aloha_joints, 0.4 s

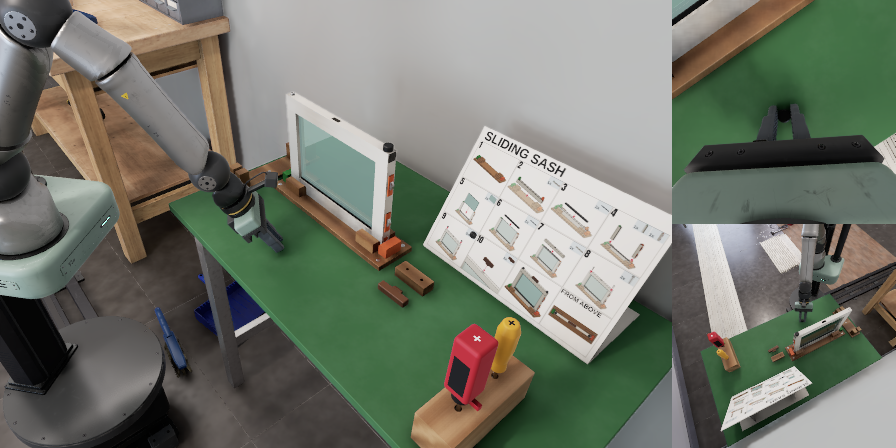R joints 5 30 14 123 -8 -1 -7, 563 88 16, 47 17 -86, 34 -94 0, 18. Torso joints 366. Base. Camera 834 -702 742, -14 76 -63, 98 18 0
[0.093, 0.523, 0.248, 2.143, -0.137, -0.024, -0.119, 0.17, 0.366, 0.000, 0.000, 0.000]

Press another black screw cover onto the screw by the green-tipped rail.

[0.118, 0.428, 0.296, 2.128, -0.123, 0.087, -0.106, 0.00, 0.366, 0.000, 0.000, 0.000]
